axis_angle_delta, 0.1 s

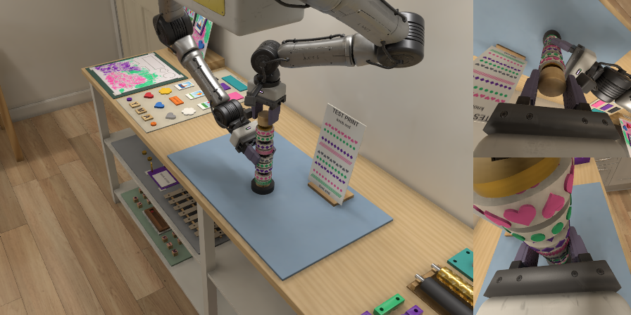R -106 -5 931, -11 91 -40, 99 12 0, 51. L -106 -3 1066, 0 0 -100, 31 -95 0, 43. Camera 592 902 1737, -45 -68 -58, -83 55 0

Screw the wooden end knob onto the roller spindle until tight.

right position: 0.0 0.0 -0.1; rotation: -1.00 -0.07 -0.03 0.1; gripper: 4.3
left position: 0.0 0.0 -0.4; rotation: 0.00 -0.01 -1.00 5.1; gripper: 3.8
